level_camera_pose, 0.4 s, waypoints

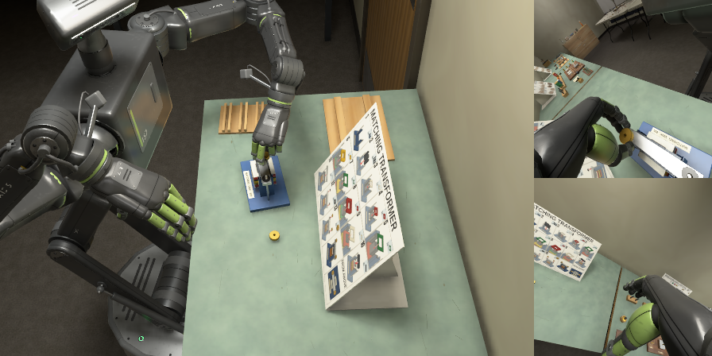R -227 735 539, 0 100 0, 98 0 -19, 96, tips 15 -12 123, 21 106 124, 4 106 125, -13 107 122, -28 104 102. L -75 1073 978, -7 100 1, 39 2 92, 21, tips 15 -29 124, 23 -64 126, 6 -65 125, -10 -43 56, -22 -41 51. Base. Camera 1234, -5 77 64, 100 6 0
R443684385500600500598500481096t500500500i500500500m500500500r500500500l500500500 L481768494493600501539502592021t500500500i500500500m500500500r500500500l500500500 B500500500

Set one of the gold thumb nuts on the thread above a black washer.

L482772486492600500533503594006t501490498i499507498m500504498
